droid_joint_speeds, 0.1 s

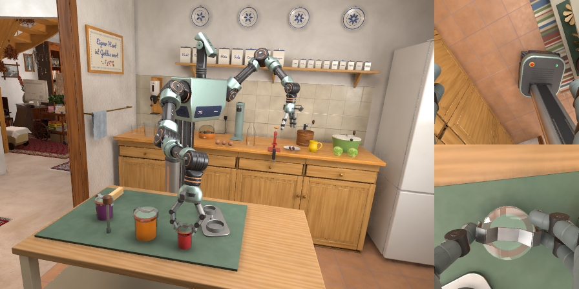R joints 34 33 55 14 -84 135, 559 -580 97, 9 -27 -96, -89 -45 4, 54, tips 0 -37 145, 12 30 146, -12 38 147. L joints -24 148 109 -40 50 -77, 457 376 346, 0 0 -100, 0 -100 0, 126, tips 0 75 145, 12 -74 147, -12 -74 147. Torso joints 860. Base. Camera 1171 -1165 604, -62 75 -24, 76 65 5

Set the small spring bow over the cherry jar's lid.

[0.00, 0.00, 0.00, 0.00, 0.00, 0.00, 0.54, 0.000, -0.010, 0.000, 0.000, 0.020, 0.000, 0.000, 0.013, 0.000, 0.00, 0.00, 0.00, 0.00, 0.00, 0.00, 0.00, 0.000, 0.000, 0.000, 0.000, 0.000, 0.000, 0.000, 0.000, 0.000, 0.000, 0.000, 0.000, 0.00]
